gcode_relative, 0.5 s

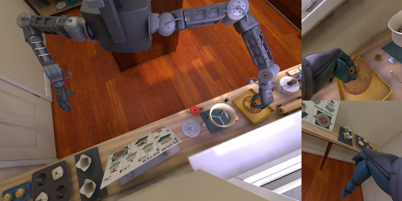R 370 -367 142, 0 0 -100, 100 0 0, 96, tips 15 -12 123, 21 106 124, 4 106 125, -13 107 122. L 357 797 86, -1 -1 -100, -92 -39 1, 14, tips 15 -31 124, 24 -59 126, 6 -60 125, -10 -43 56. Base. Camera 665 244 943, -35 -10 -93, -4 99 -9

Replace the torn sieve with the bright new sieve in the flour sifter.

T2 G91 G1 X-9.3 Y23.2 Z-21.7 A0.3 B0.0 C0.0 S0.4
